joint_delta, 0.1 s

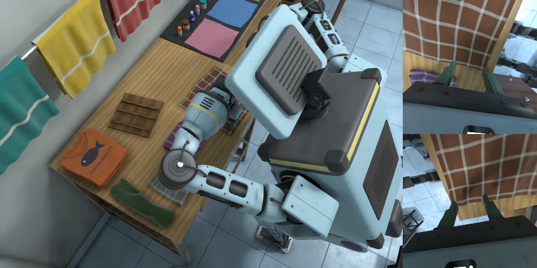R joints 137 48 -83 128 104 -97 -8, 408 -182 843, 0 0 -100, 100 -1 0, 58. L joints 144 21 -92 114 106 -87 2, 418 35 845, 0 -1 -100, -100 1 0, 61. Torso joints 229. Base. Camera 180 563 1811, 26 -40 -88, -86 -51 -2

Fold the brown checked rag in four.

R508489489442496496468497 L493493502436496483436498 T501
